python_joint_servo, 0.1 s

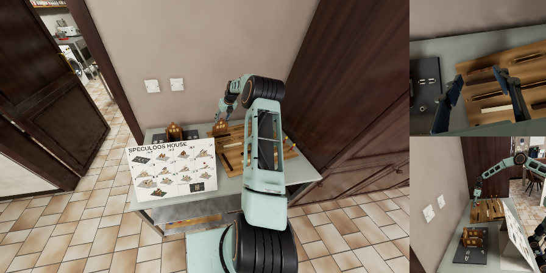R joints 18 55 12 63 -3 44 -20, 746 -121 163, 33 6 -94, 16 -99 0, 72. Torso joints 403. Base. Camera 1 122 743, 71 -11 -70, -16 -99 0
arm.servo_j([0.321, 0.958, 0.204, 1.106, -0.054, 0.771, -0.354])
arm.gripper.move(0.072)
torso.move(0.403)
base.move(0.000, 0.000, 0.000)

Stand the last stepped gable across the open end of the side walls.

arm.servo_j([0.313, 1.001, 0.200, 1.079, -0.057, 0.754, -0.353])
